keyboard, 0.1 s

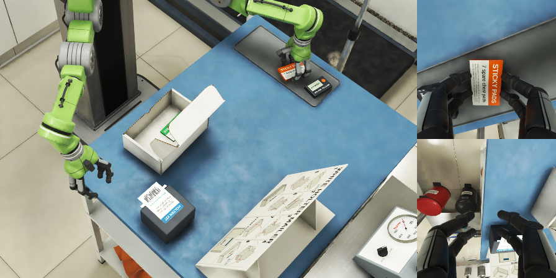R -221 1472 763, 33 94 -13, 60 -10 80, 40, tips 18 -28 146, 18 28 147, -18 28 147, -18 -28 147. L 405 1559 1290, 0 100 0, -43 0 90, 51, tips 19 32 146, 18 -34 146, -18 -34 146, -18 33 146. Base. Camera 1581, 6 84 53, 100 -7 0

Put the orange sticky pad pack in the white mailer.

L> r13 x15
